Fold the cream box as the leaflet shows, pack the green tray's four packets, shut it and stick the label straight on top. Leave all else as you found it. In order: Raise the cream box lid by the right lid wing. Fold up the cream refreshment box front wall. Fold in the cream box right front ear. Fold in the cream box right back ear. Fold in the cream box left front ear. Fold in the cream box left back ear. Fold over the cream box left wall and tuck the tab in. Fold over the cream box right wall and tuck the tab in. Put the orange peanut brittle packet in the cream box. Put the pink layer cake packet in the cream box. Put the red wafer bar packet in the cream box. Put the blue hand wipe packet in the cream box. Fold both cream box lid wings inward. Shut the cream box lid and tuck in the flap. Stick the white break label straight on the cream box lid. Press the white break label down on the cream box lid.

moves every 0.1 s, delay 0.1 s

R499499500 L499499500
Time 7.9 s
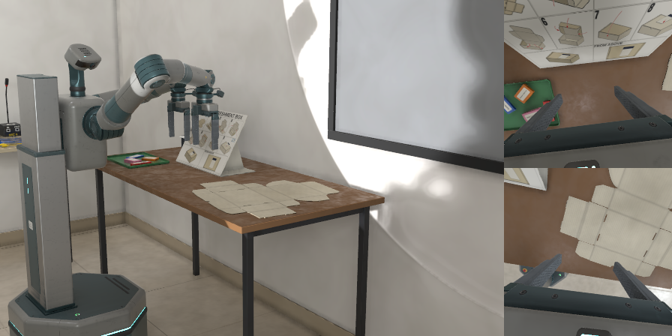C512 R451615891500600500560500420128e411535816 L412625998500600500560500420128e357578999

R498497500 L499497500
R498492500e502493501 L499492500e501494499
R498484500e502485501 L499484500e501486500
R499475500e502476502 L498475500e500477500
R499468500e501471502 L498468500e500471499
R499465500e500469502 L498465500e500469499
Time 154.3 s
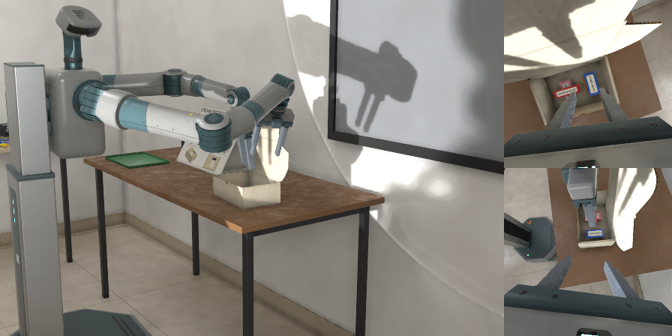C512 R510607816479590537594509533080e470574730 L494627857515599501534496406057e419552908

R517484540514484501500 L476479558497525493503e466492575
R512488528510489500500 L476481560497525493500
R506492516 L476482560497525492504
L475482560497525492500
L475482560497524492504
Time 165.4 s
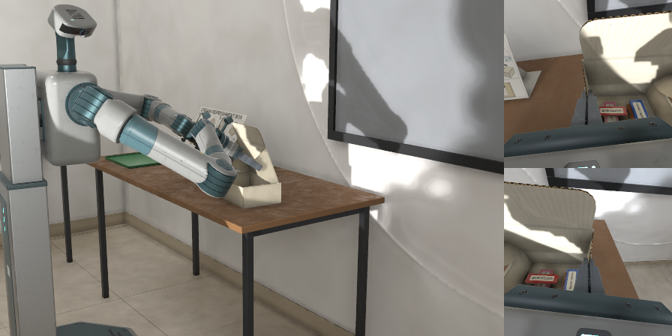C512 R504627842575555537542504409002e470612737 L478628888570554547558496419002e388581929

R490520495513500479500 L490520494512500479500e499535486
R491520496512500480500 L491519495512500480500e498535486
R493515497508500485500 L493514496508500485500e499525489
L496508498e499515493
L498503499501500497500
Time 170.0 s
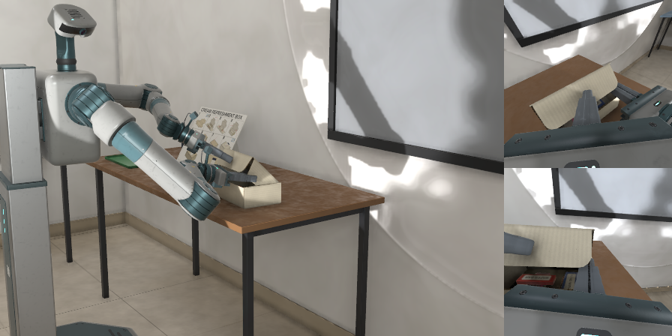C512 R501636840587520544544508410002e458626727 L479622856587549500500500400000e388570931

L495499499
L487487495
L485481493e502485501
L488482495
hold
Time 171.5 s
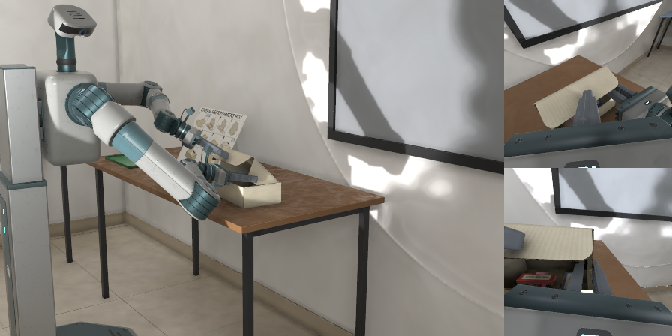C512 R501636839587521544543507410018e458626727 L475618854586550501501500400000e388566931

R469496466e490501472
R480495456500500501500e493492460
R501495451499500503500e500478451
R518496452496499506500e506466448
R533497459493499511500e514455455 L499500500
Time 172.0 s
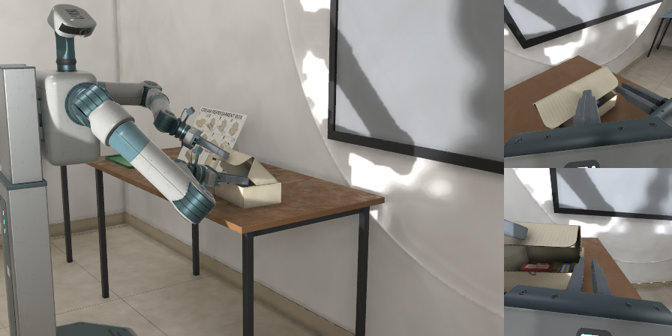C512 R493634825587523544544508410018e456625715 L475618854587550501500500400000e388566931

R542498469490498516500e520449467
R547498490488498519500e527452491
R548499510487498521500e532459515
R548499525487498521500e534465534
R548500532487498522500e534468545
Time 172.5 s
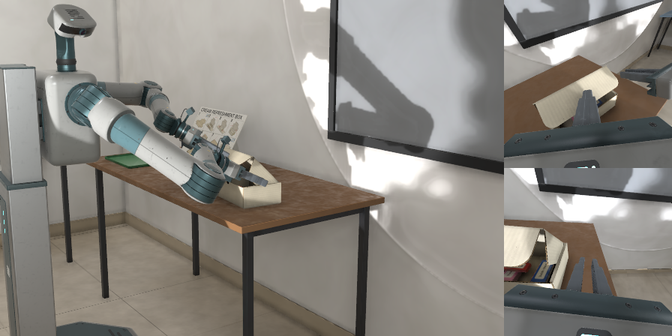C512 R511635818578548541545504411018e464607705 L475618854587550501501501400000e388566931

R547499534487498522500e532469551
R547499535487498522504e530469556
R547499535487497522500
R544500536488497522521
R533502541488498522500
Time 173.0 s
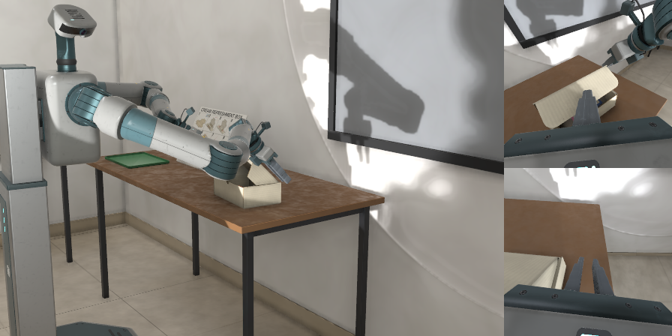C512 R531636832558575531546501411037e476595725 L475618854587550501501500400000e388566931

R517505546488498522518
R497508550487498522500
R481511551487497521519
R471513550487497521500
R468513550487498519513
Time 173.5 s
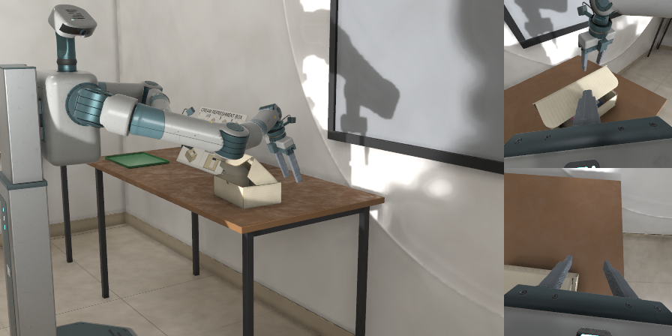C512 R535639850530593518549501413078e481585757 L475618854586550501501500400000e388566931

R467513549491499514500
R465513549494499508500
R463514545e481499549
R462515540
R467511524500500500500
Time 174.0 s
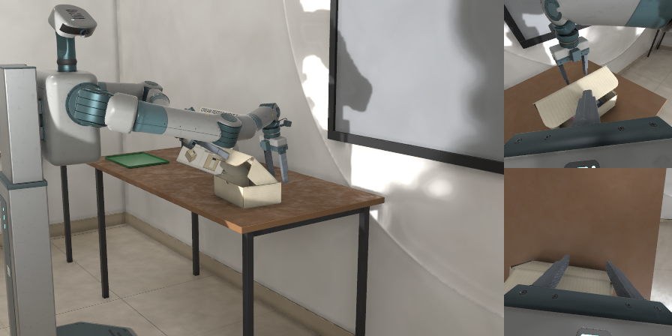C512 R522645870515599508550500414091e474582787 L475618854587550501500500400000e388566931

R474506509
R485502500
hold
hold
hold
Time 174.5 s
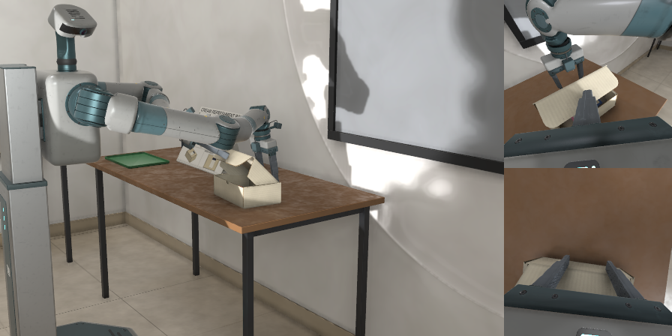C512 R514647874515599509550500414090e472584789 L475618854587550501500500400000e388566931

hold
L502506501
R498499499 L505513503
L509519505
L510520506
L509519506
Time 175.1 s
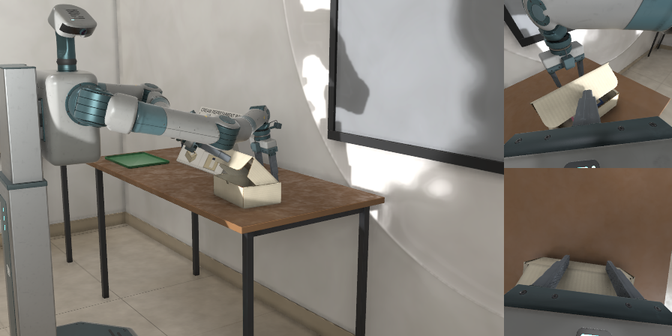C512 R514647874515599509550500413090e472584789 L477622855587550500500500400000e388569931

L507517505e499510499
L503519502e499512499
L498520499e499515498
L495523497e499519497
L494524497e499520496
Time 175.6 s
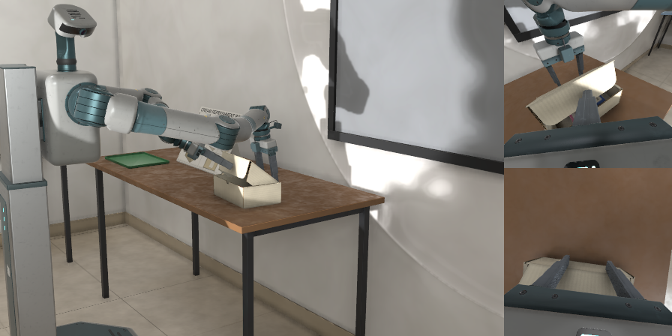C512 R514647874515599509550500413091e472584789 L478629856587550500500500400000e387574931

L494526497e499520496
L494526497e498519497
L496520498e499514497
hold
hold
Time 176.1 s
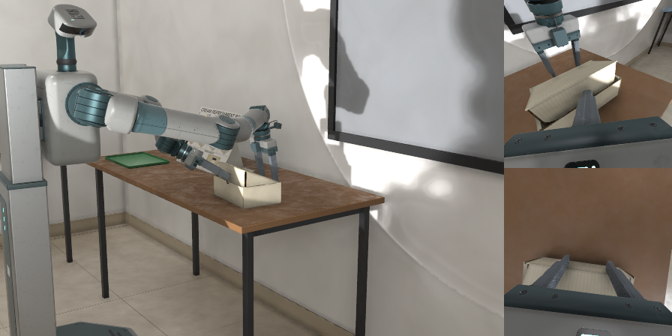C512 R514647874515599509550500413091e472584789 L476638855587550500500500400000e386582930

hold
hold
L497498498
R499496499 L491495497
R501478502498500503500 L478488500
R502458504496500507500 L466481505e485492515
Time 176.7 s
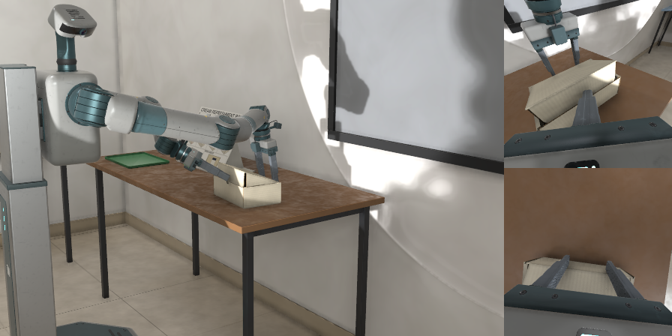C512 R514647874515599508550500413091e472584789 L475639854587550500500500400000e386582930

R497441504495500509500 L455475508e479489520
R487440499494500510500 L452475514501500500510e475487522
R470453490495500509500 L457482529505500501506e468481527
R455469480496500507500 L465491547511500502497e461476531
R445484473 L471498562515500503500e454471533
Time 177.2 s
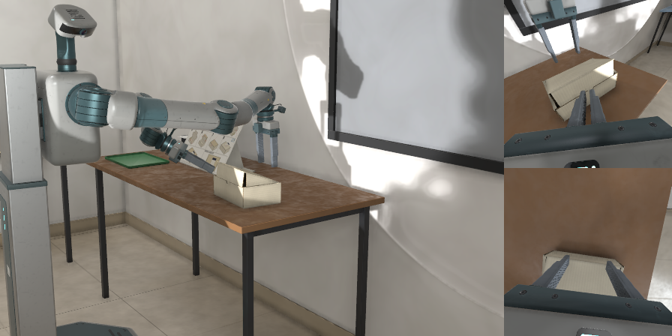C512 R511628875504600502550500413091e471572797 L459631859586550501500502400002e378578937

R441494470e517511459 L473502568517501503503e448471532
R443509470e516506459 L474502570518501504500e446473530
R448525471499500502500e512509463 L474502571518501504503e444475526
R461536477 L474502571518500504500e444477523
R475538484 L474503571518500504503e444480519
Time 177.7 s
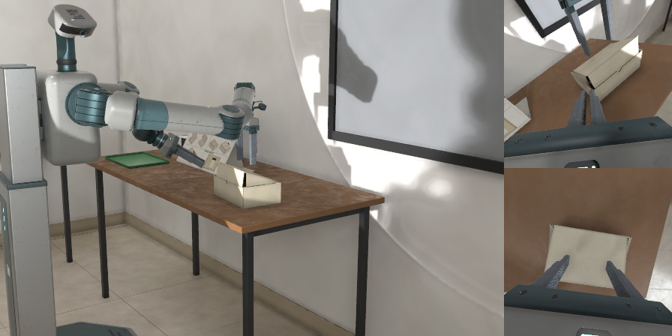C512 R490627865502600501550500414091e478575781 L448631885584552512499524403010e358568950

R487533491 L474503571518500504500e443483516
R492528495 L474502572518500504503e436493514
R496523497 L473502572518500504500e436495511
R497519498 L473502571518500504500e437501507
L473502571518500504500
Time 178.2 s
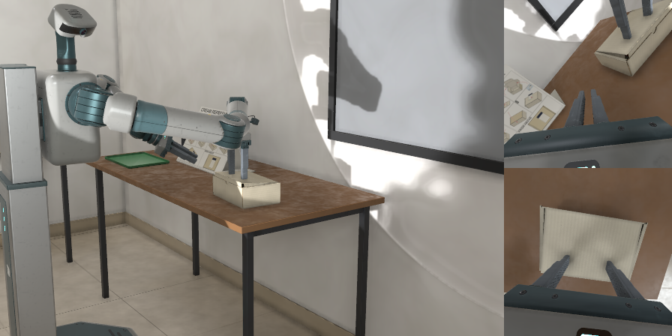C512 R484640861500600500550500413091e478582776 L438633915582552524496547412016e333562957

R500503499 L474502570518500504505e441505501
R505484500503500502500 L474502570519501504500e445503499
R513465502507500504460 L473502570519501504500e450501497
R527455502510500505500 L473502571519501503500e455498496
R540457500511500506460 L474501571518500503505e460499495
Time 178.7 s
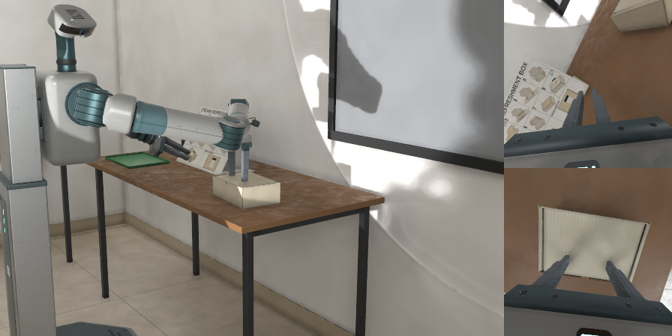C512 R485639861498600502550503414079e478582775 L428634943579549536492567426021e309563957

R549465499511500506460 L474502571518500503500e463506493
R552472498510500506461 L474502571518500504503e467506493
R539481498508500504500 L473503571518500504500e473503494
R522490498 L473502570518500504500
L473501570518500504500
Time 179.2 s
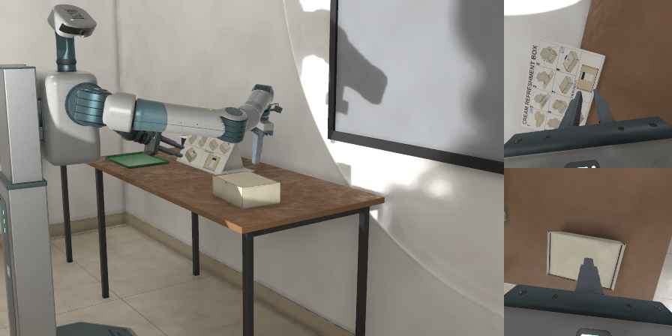C512 R502625861490598516549519415000e480575772 L418635973577543547488583445029e293563955

L473501570518500504505
L473502571518501504500
R500499499 L473502571518501504500
L473502571518500504500
L475502566518500503500e508506502
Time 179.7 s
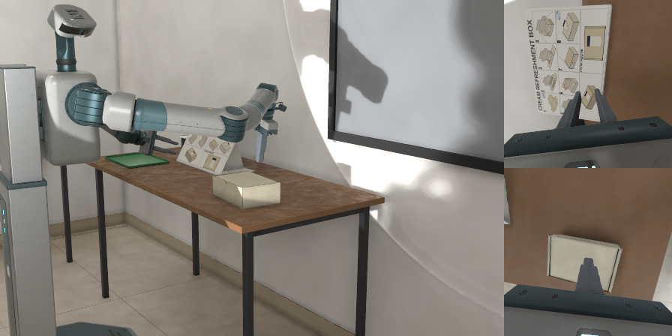C512 R505624861489598518549521416000e481575771 L407637999576534556482593468034e287565953

L482501547513500502500
L490499525507500501503
hold
L498498501
hold
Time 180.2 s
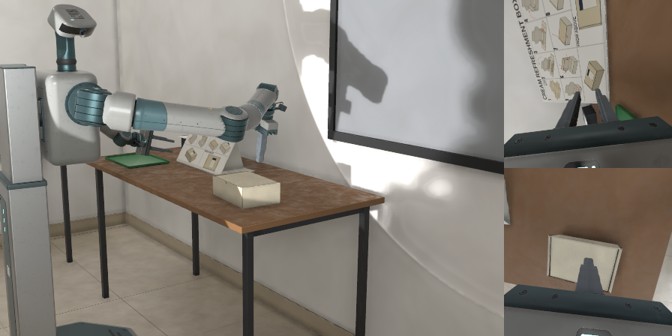C512 R505624862489598518549521415000e481575771 L401637999575527560480596483037e288566953

hold
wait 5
R500499498 L501497499
R501499498 L502497498
hold
hold
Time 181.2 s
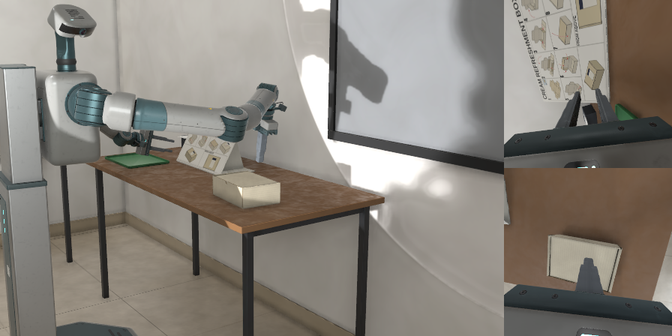C512 R505624861489598518549521416000e481575771 L401637999575527560480596483037e288566953

hold
L499498499
B500503499
B502510498
B504520497
B506530497
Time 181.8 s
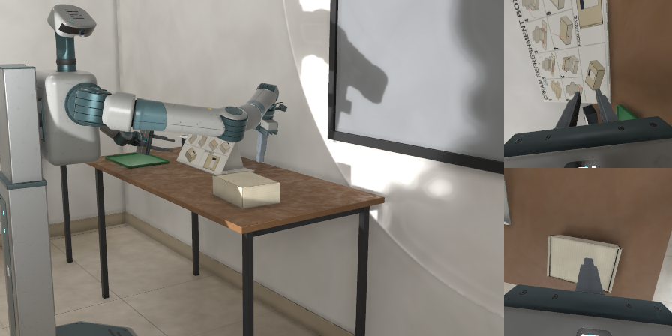C512 R505624862489598518549521415000e480575773 L401637999575527560479596483037e288566955

L499501502500500500500 B507539496
B509546495
B510553494
B511558493
L500499499 B512563492
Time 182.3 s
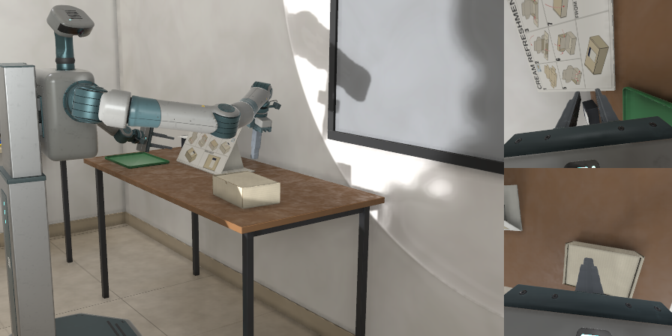C512 R499624880490598518548521415000e473575791 L398637999576527559479596483037e284566976

B513566492
B513567492
B513567492
B513566492
B512563493
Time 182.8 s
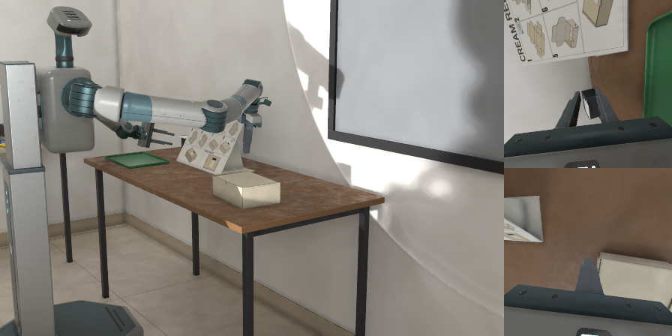C512 R490624909490598518545521413000e462575821 L394637999578527557479596484037e279566999

B511558493
B510553494
B509546495
B507539496
B506530496
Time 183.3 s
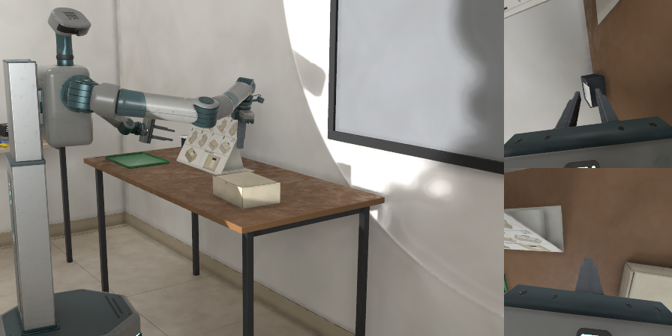C512 R484624935491598519543521412000e453575846 L392637999579527555478596484037e274566999

B504521497
B502511499
hold
hold
hold
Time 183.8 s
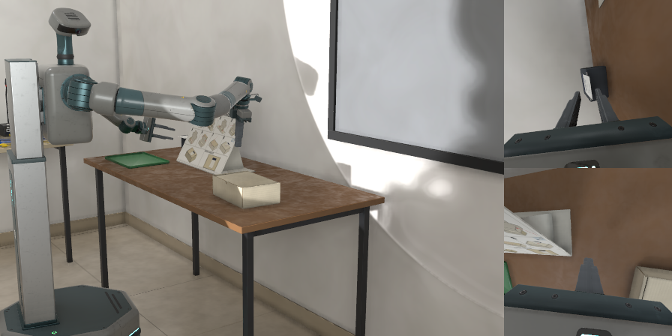C512 R482624943491598519542521412000e450575855 L391637999580527554478596485037e273566999

hold
hold
hold
hold
hold
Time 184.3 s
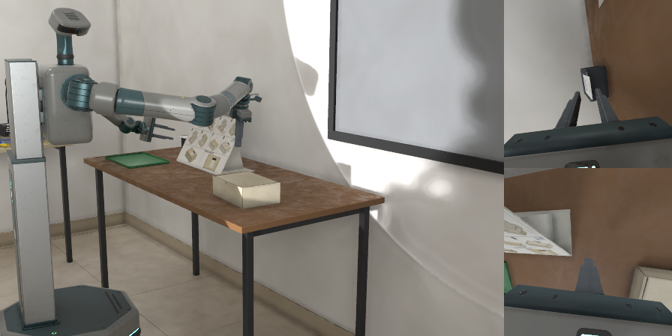C512 R482624943491598519542521412000e450575855 L391637999580527554478596485037e273566999

hold
hold
L510502509500499500500
L520506518500498500500
L528509522
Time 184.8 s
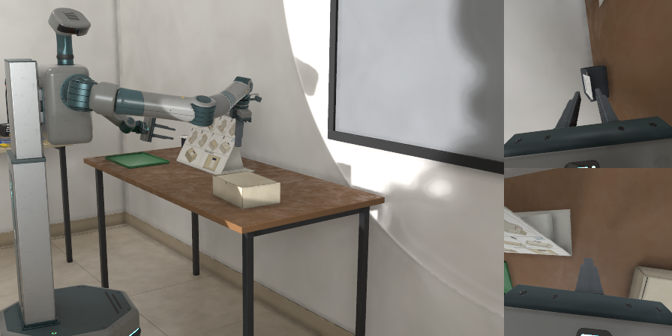C512 R481624943491598519542521412000e450575855 L392638999579527555478596485037e274566999

L529510521
L524507517
L518504513
L511502507
hold
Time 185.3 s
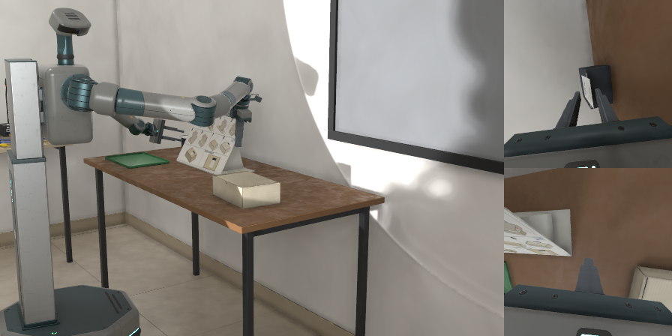C512 R482624943491598519542521412000e450575855 L402641999579527555478596484037e287570999

hold
L500498499500499500487
hold
hold
hold
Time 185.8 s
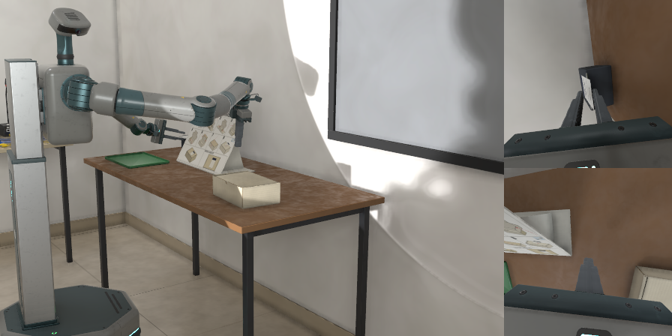C512 R482624943491598519542521412000e450575855 L403642999578527556479596484024e289571999

hold
L500498499501500500476
hold
hold
hold
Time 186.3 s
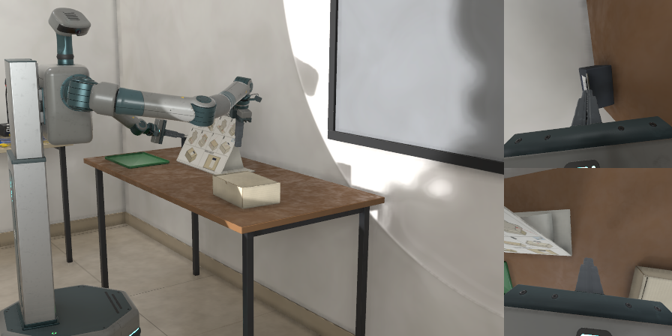C512 R482624943491598519542521412000e450575855 L403641999578526556479596485000e289571999

hold
hold
hold
L499499499
L499500500
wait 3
L498494499
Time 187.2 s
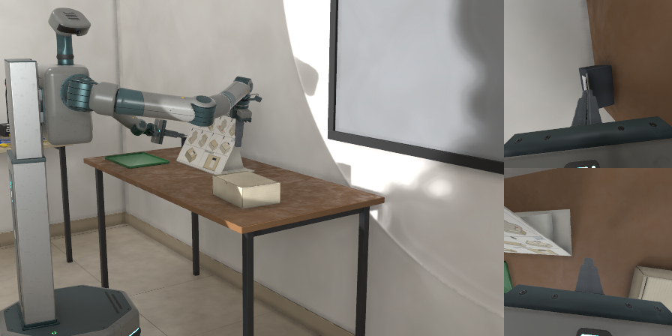C512 R482624942491598519542521412000e450575855 L403641999578526556479597485000e289571999

L497487498
L495476497e491486501
L493467495
L493461494
L491461490
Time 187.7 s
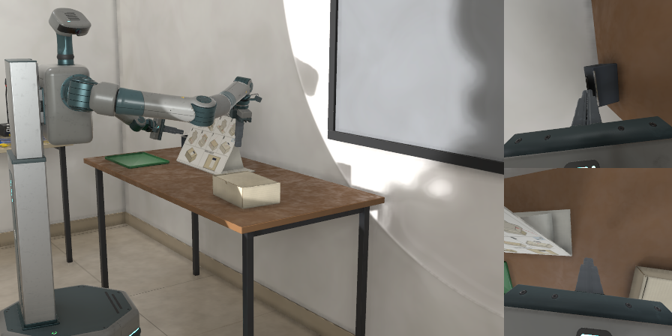C512 R482624943491598519542521412000e450575855 L402635999578526556478596485000e286567999

L486469474500501500500
L478478455500502500500
L473485440
L470488434500502500500
L470490432500503500500
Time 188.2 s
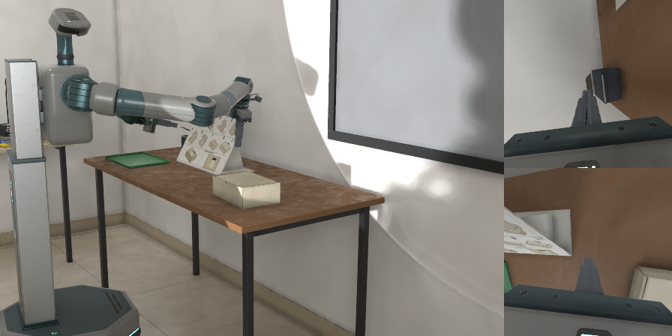C512 R482624943491598519542521412000e450575855 L394625999579527556478596485000e272562999

L470490431
L470490431500503499500
L471490430
L476491430500502499500
R500499498 L483491429500502500500
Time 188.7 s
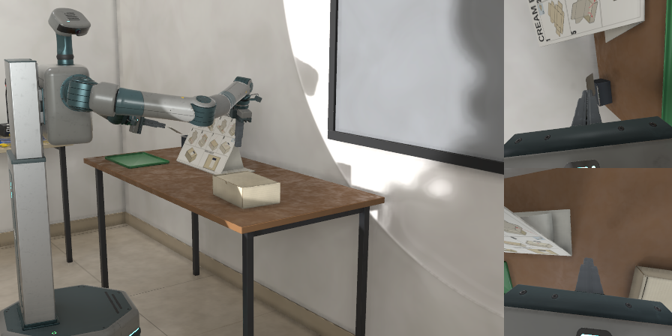C512 R482624943491598519542521412000e450575855 L383622999580527553478596485000e255562999

R504499493 L498492429500503500500
R508499487 L514493430
R511499482 L527495432500503499500
R512500480 L535496434e570509521
R513500480 L538496435500502500500e581508520
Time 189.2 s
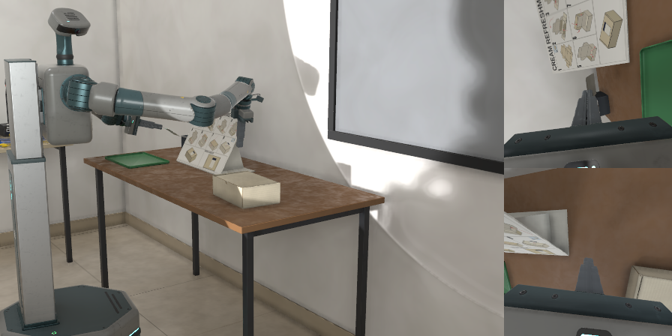C512 R484624939491598519542521412000e450575853 L385619999582527551477596486000e259563999

R513499480 L539495436500502500500
R513499480 L539496436500502500500
R513498479 L539496436501502500500
R512498479500501500500 L539497435500502500500e598518496
R512499480 L539498435500502500500e600518488
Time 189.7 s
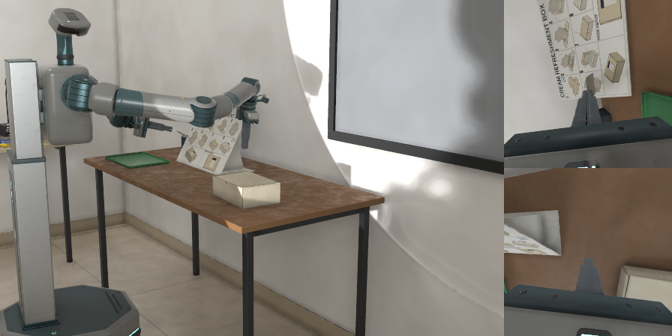C512 R490624931491598519542521412000e451574848 L401618999583527548477596487000e292568999

R512499480 L539498435500502500500e598518481
R513499480 L539499435500502500500e595520473
R513499480 L538499435e590521468
R512499480 L538500435500502500500e585520461
R512499480 L538500435e579520458
